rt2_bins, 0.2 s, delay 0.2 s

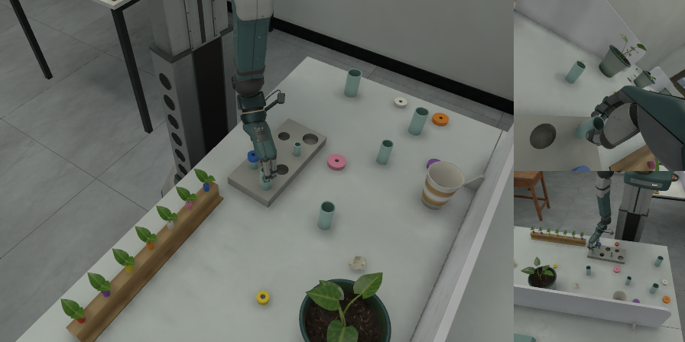R 432 -207 89, 5 -2 -100, 85 -52 6, 22, tips 15 28 124, 24 64 126, 6 66 125. Base. Camera 918 -742 938, -45 46 -76, 72 70 0

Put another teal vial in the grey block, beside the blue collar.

0 128 128 123 129 130 128 235 128 128 128 128 128 128 128 128 128 128 128 128
